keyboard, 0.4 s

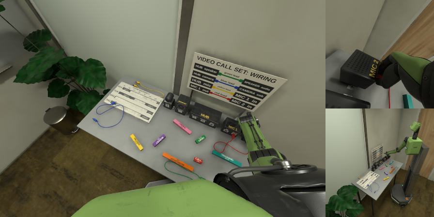R 525 810 274, 3 100 3, 82 -1 -58, 10, tips 12 34 124, 23 59 125, 8 61 125, -10 43 56. Base. Head -9 57. Camera 845, 0 84 54, 100 0 0

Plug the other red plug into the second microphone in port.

> r3 w4 e3 x10 thumb -2 0 0 index 1 2 1 middle 0 1 1
